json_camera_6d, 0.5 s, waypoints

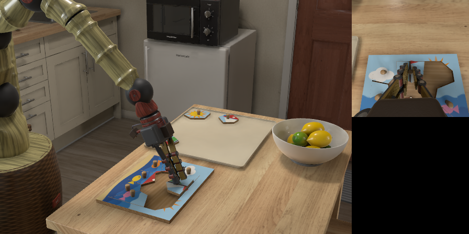R 2 179 1394, 39 90 17, -42 34 -84, 13. Base. Camera 743, 0 -92 -38
{"arm": {"position": [0.002, 0.179, 1.394], "rotation": [0.818, -0.260, -0.513, -0.421, 0.338, -0.842], "gripper": 0.013}, "base": [0.000, 0.000, 0.000]}

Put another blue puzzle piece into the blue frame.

{"arm": {"position": [0.004, 0.186, 1.397], "rotation": [0.820, -0.264, -0.508, -0.413, 0.342, -0.844], "gripper": 0.000}, "base": [0.000, 0.000, 0.000]}
